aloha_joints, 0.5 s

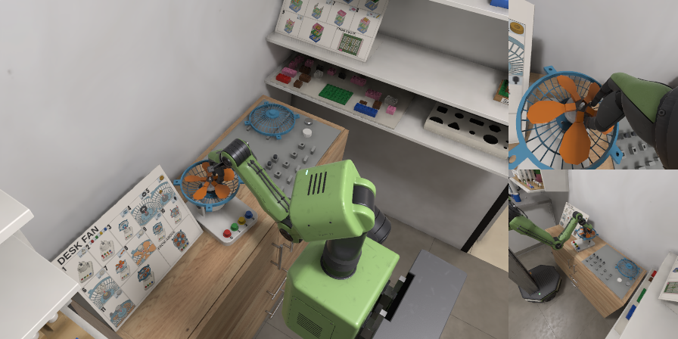R joints 32 12 104 -100 24, 596 -253 973, 2 7 -100, 90 -44 -1, 15, tips 15 26 124, 15 68 125, 7 44 71, -10 41 66. Torso joints 711. Base. Camera -56 418 2041, 40 -54 -74, -80 -60 1
[0.554, 0.212, 1.807, -1.752, 0.422, 0.16, 0.015, 0.026, 0.124, 0.015, 0.068, 0.125, 0.007, 0.044, 0.071, -0.010, 0.041, 0.066, 0.711, 0.000, 0.000, 0.000]

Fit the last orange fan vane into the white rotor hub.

[0.711, 0.184, 1.619, -1.959, 0.548, 0.16, 0.015, 0.026, 0.124, 0.015, 0.068, 0.125, 0.007, 0.044, 0.074, -0.010, 0.041, 0.066, 0.711, 0.000, 0.000, 0.000]
